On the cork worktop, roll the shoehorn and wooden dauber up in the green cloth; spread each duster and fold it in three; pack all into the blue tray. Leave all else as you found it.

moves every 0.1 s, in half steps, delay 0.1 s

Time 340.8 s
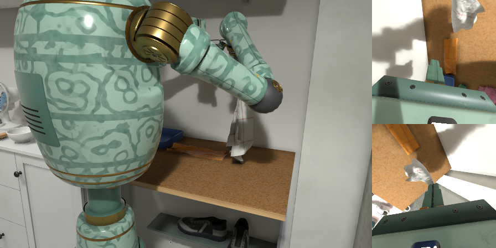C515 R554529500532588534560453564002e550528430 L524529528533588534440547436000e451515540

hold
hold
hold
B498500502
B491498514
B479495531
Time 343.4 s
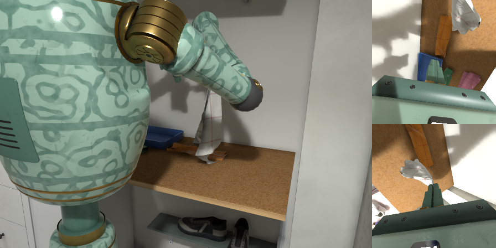C515 R526529505523588541544453577002e539528435 L491529525524588541456547424000e416515519

R500496500502506504500 L494504495497496494540
R500492502505512508500 L489512489495490488540e479506510
R498490504505516510500 L485516485493486487540e471502515
R500488504505520510500 L480518482491484485517
R500488504507522511500 L480520480490484483500
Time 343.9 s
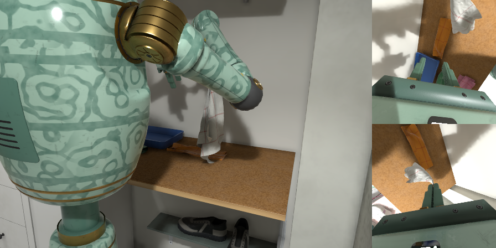C515 R526528505522588541553454571002e539528436 L488532522528588539466547419051e413516520

R500488504507522513500 L480522480490482481500
R500488504507524513500 L480522480490480479500
R502488504507524513500 L482524477488482479500
R500488504507524513500 L484526479488482479500
R500488504507522513500 L486524481488484479500
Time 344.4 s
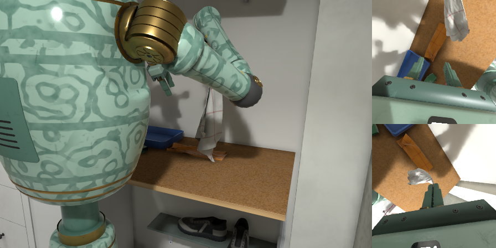C515 R526525507521588542573457554002e539526437 L483538517538585537490543411051e404525520

R502490504505520512500 L490524483490484479500
R502492504505520510500 L498524482490486481500
R500494504505520510500 L506526479488486479500
R500494502505520510500 L510526477488484477500
R500492502505520510500 L516526475488484475500e487552463
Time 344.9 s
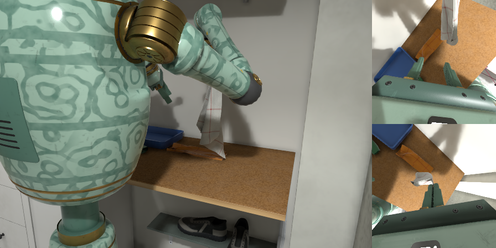C515 R527523508520588543586463537002e539525438 L483545512549580534511534406051e398536516

R500492502505520510500 L520528472486486475500e490558451
R502494502505520510500 L522528472486486475500e490552453
R502494504505520510500 L526528472486486473500e489540461
R500494504505520510500 L526526472488486475500
R500494502503518510500 L524524474488486477500
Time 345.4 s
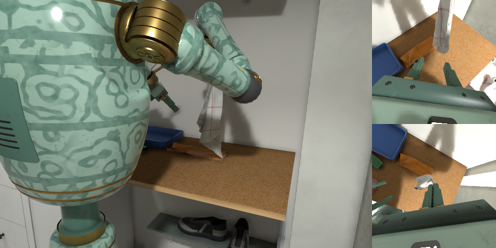C515 R527521509520588543594470518002e539523439 L489553505563571533530516406051e395549505

R500496500503516508500 L524522476488488479500
R500496500503514506500 L522520480490490481500
R500496502503510506500 L517516485493492485500
R500498502502508504500 L509510487495494488500
L505506492
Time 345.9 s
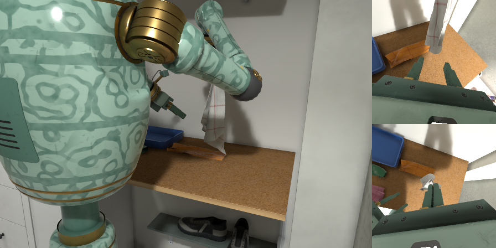C515 R528520509520588542597476505002e539522440 L494558499571562533541502409051e393555497

hold
hold
hold
hold
hold
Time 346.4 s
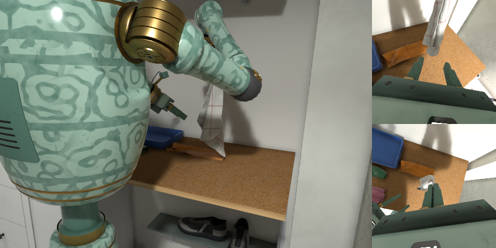C515 R528520510520588543597476503002e539522440 L495559499571562533542501409051e393556496

hold
hold
hold
hold
hold
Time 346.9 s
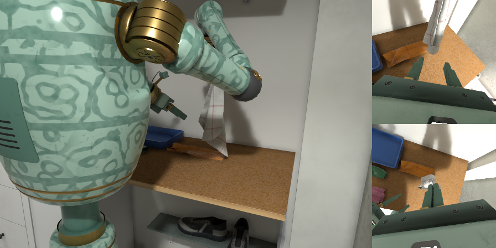C515 R528520509520588543597476503002e539522440 L495559499571562533542501409051e393556496

hold
hold
hold
hold
hold
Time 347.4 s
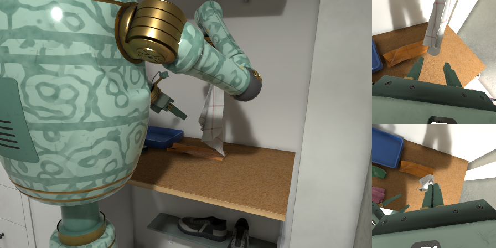C515 R528520509520588543597476503002e539522440 L495559499571562533542501409051e393556496

hold
hold
hold
hold
hold
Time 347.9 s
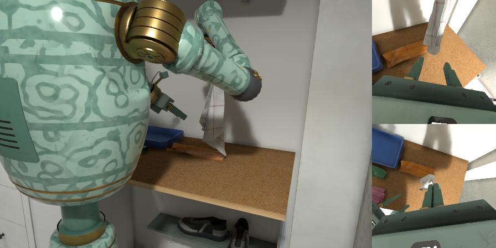C515 R528520509520588543597476503002e539522440 L495559499571562533542501409051e393556496

hold
hold
hold
hold
hold
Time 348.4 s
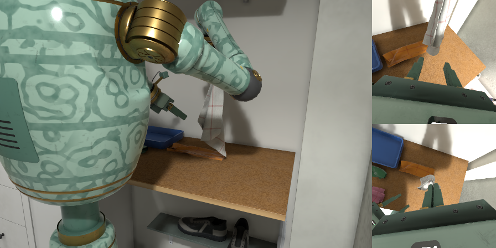C515 R528520509520588543597476503002e539522440 L495559499571562533542501409051e393556496

hold
hold
hold
hold
hold
